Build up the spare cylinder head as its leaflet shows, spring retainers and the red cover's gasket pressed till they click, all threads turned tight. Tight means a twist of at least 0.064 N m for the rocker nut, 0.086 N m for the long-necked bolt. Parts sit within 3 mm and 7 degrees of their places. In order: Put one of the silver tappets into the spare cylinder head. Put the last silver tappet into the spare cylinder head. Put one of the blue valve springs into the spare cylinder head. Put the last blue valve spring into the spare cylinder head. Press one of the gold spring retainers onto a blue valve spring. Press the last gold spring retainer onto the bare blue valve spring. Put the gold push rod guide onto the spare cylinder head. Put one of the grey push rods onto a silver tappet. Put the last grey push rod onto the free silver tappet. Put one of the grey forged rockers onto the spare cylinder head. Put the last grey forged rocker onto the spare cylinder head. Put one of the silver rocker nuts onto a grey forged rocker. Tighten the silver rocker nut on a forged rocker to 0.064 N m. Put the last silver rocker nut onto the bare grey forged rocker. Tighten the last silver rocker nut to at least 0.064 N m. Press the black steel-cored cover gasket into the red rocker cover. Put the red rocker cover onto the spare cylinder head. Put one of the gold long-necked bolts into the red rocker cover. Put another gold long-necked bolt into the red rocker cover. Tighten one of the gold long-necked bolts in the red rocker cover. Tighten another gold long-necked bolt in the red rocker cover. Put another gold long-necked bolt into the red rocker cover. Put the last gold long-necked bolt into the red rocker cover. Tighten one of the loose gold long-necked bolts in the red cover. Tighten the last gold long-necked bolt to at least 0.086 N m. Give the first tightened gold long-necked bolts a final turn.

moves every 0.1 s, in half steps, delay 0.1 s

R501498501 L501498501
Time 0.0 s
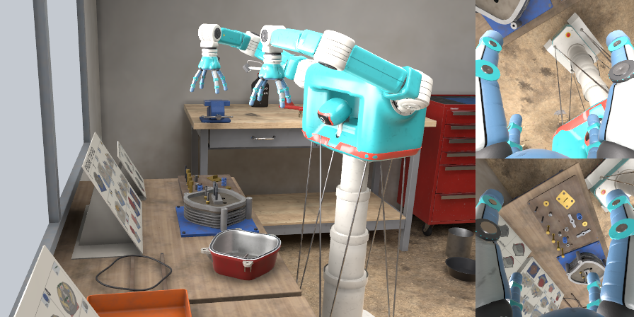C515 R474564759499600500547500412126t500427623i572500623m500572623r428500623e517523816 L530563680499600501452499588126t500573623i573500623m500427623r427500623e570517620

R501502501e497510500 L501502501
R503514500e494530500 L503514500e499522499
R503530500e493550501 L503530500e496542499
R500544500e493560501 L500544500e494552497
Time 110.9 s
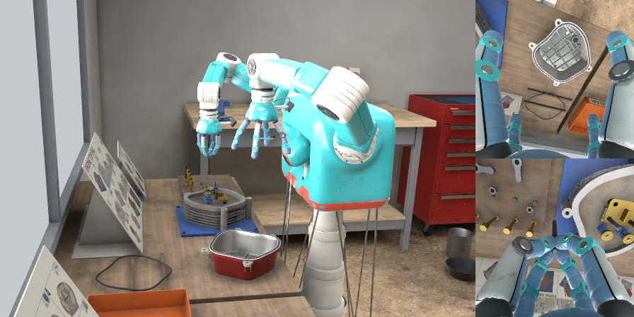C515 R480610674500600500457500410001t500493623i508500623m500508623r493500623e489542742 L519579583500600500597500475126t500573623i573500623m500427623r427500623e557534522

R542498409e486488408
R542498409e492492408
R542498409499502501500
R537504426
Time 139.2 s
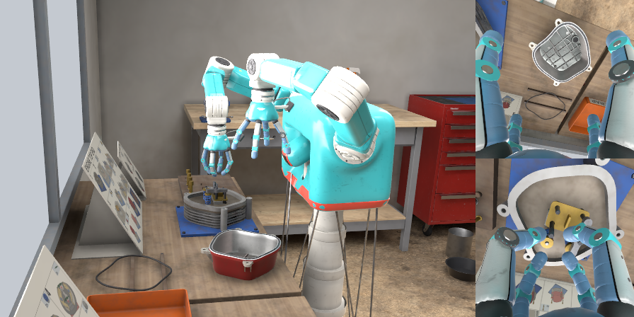C515 R486617658501600499478500403029t500478623i522500623m500521623r478500623e485545727 L519579583500600500597500475126t500573623i573500623m500427623r427500623e557534522

R497506575500464500500e509506575
R497508575500464500500
R496514573500464500500
R497520572500464500500
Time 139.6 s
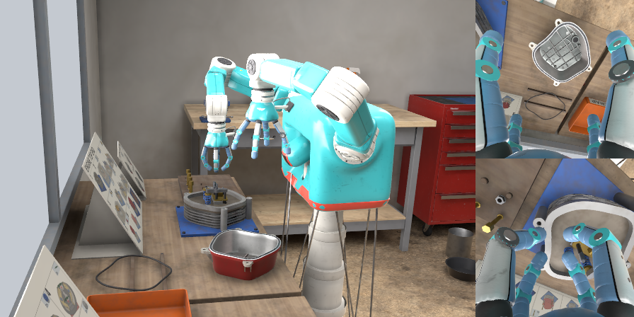C515 R485620674501600499505499400029t500478623i522500623m500521623r478500623e487547744 L519579583500600500597500475126t500573623i573500623m500427623r427500623e557534522

R499526571500462500500
R497530569500462500500
R496532568500464500500
R496532568500464500500e526514556
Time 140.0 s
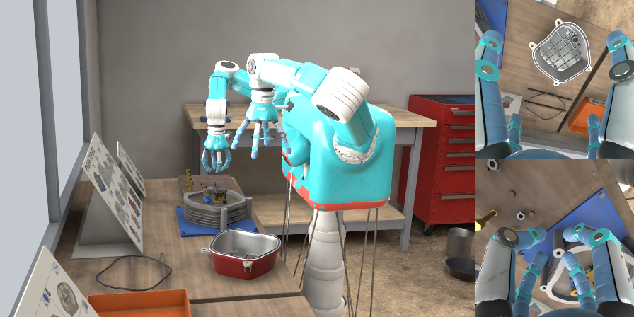C515 R484627690501600500533500406029t500478623i522500623m500521623r478500623e492552758 L519579583500600500597500475126t500573623i573500623m500427623r427500623e557534522

R497532569500464500500
R499532568500462500500
R499532568500462500500
R497532569500464500500
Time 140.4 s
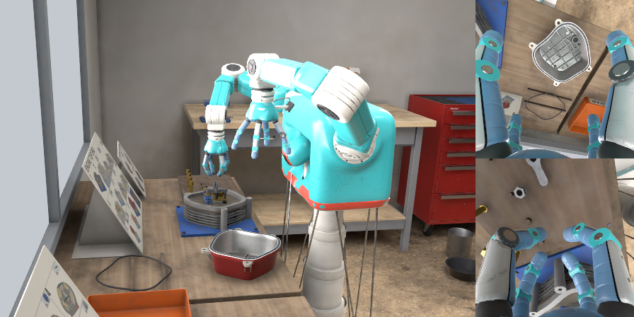C515 R484634705500600500558500419029t500478623i522500623m500521623r478500623e499555770 L519579583500600500597500475126t500573623i573500623m500427623r427500623e557534522

R497532569499464501500
R498532566499464501500
R498532561500466500500
R498532552500470500500
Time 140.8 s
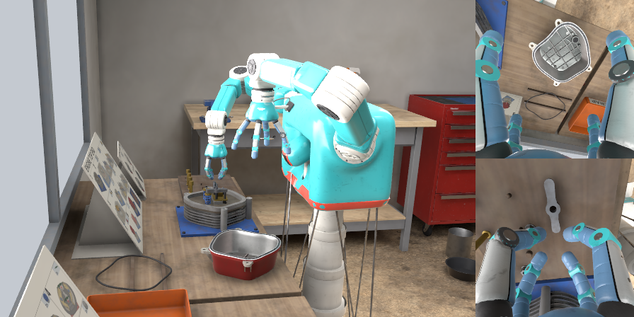C515 R483642720500600500578500437029t500478623i522500623m500521623r478500623e508558780 L519579583500600500597500475126t500573623i573500623m500427623r427500623e557534522

R498518530500480500500
R501504510
hold
hold
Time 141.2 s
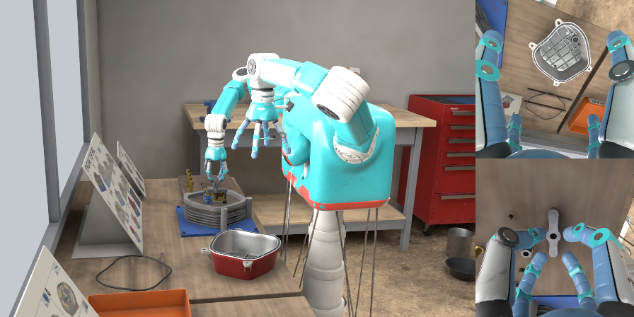C515 R483645724500600500583500444029t500478623i522500623m500521623r478500623e510559782 L519579583500600500597500475126t500573623i573500623m500427623r427500623e557534522

R500498500
R500502500
R500506500
R500508500500502500500
R500508500
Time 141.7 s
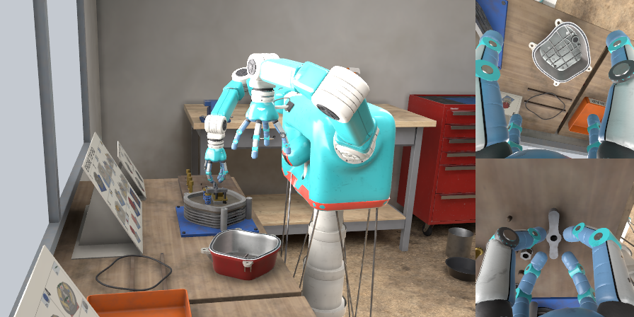C515 R482647724500600500583500444029t500478623i522500623m500521623r478500623e509560781 L519579583500600500597500475126t500573623i573500623m500427623r427500623e557534522

R500508500
R500508500
R500508500
R500508500
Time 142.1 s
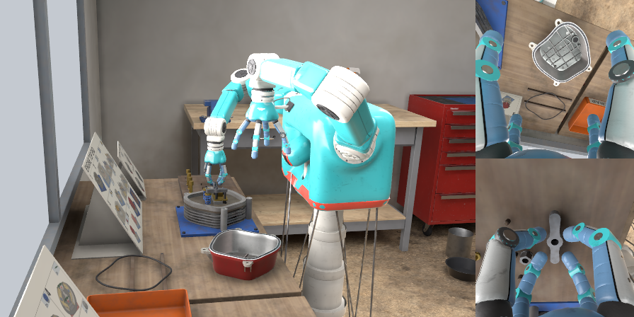C515 R482649723500600500582500443029t500478623i522500623m500521623r478500623e508561781 L519579583500600500597500475126t500573623i573500623m500427623r427500623e557534522

R501508501
R501508501e496498496
R501508499
R501506499
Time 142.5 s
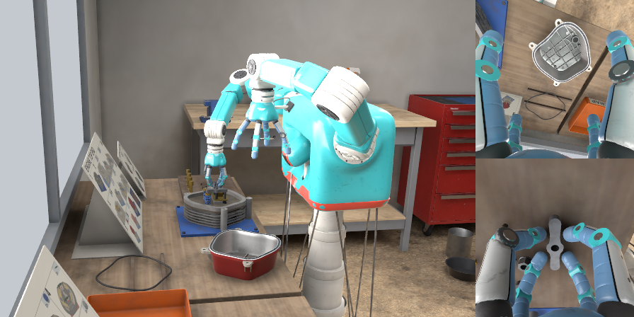C515 R482651724500600500582500443029t500479623i522500623m500521623r479500623e507561780 L519579583500600500597500475126t500573623i573500623m500427623r427500623e557534522

R501496501
R501496501
hold
hold
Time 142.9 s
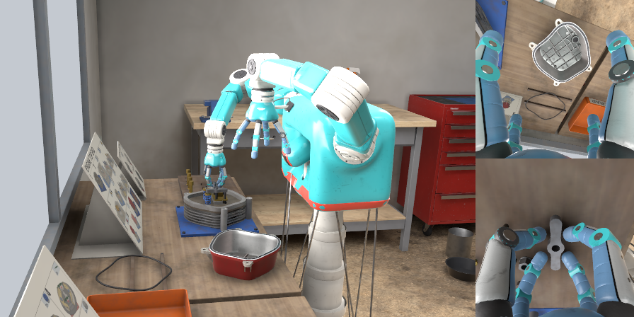C515 R482651724500600500583500443029t500478623i522500623m500521623r478500623e508561780 L519579583500600500597500475126t500573623i573500623m500427623r427500623e557534522

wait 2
R501498499t500505500i496500500m500496500r505500500
hold
Rt500505500i495500500m500496500r505500500
Rt500505500i495500500m500496500r505500500
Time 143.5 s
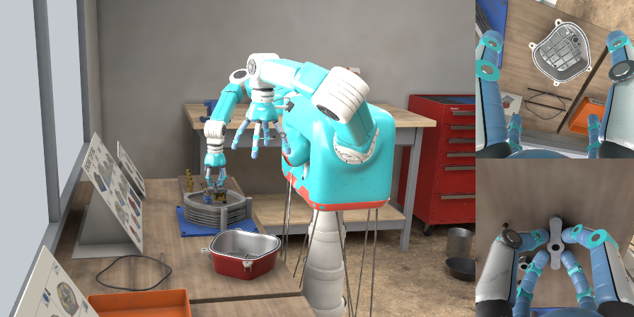C515 R482651723500600500583500444021t500483623i518500623m500518623r483500623e507561780 L519579583500600500597500475126t500573623i573500623m500427623r427500623e557534522

Rt500505500i495500500m500496500r505500500
Ri495500500m500495500r505500500
Rt500502499i498500499m500498499r502500499
Rt500506497i492500496m500493496r507500496
Rt500510495i486500493m500487493r513500493
Rt500511494i484500492m500485492r515500492
